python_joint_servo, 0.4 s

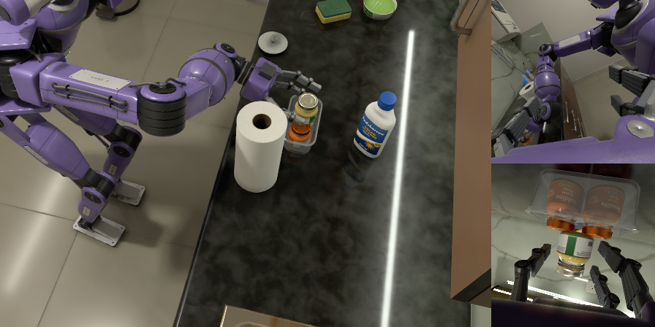R joints 127 34 -104 103 -159 87 -62, 722 92 119, 96 -3 -27, 3 100 0, 87. L joints 35 58 56 131 -38 88 -30, 317 207 333, 9 -96 -26, -98 -3 -21, 128. Torso joints 392. Camera 825 -769 1242, -14 49 -86, 94 35 4
right.servo_j([2.217, 0.594, -1.816, 1.795, -2.778, 1.514, -1.076])
right.gripper.move(0.087)
left.servo_j([0.604, 1.018, 0.982, 2.293, -0.657, 1.532, -0.524])
left.gripper.move(0.128)
torso.move(0.392)

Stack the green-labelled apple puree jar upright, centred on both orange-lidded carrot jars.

right.servo_j([2.227, 0.602, -1.809, 1.827, -2.769, 1.537, -1.074])
right.gripper.move(0.091)
left.servo_j([0.604, 1.018, 0.983, 2.294, -0.657, 1.532, -0.524])
